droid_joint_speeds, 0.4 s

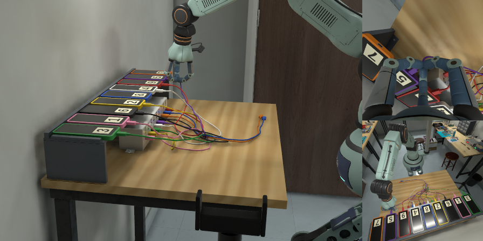R joints 22 38 69 -4 52 -125, 585 -276 106, 15 -19 -97, -25 94 -22, 0, tips 0 -7 133, 7 5 133, -6 5 133. Torso joints 198. Base. Camera 321 1302 474, 15 -94 -31, -99 -16 1

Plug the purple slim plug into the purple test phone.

[0.00, -0.04, 0.06, 0.00, -0.02, -0.01, 0.88, 0.000, -0.039, 0.016, 0.042, 0.024, 0.023, -0.046, 0.025, 0.023, 0.000, 0.000, 0.000, 0.000]
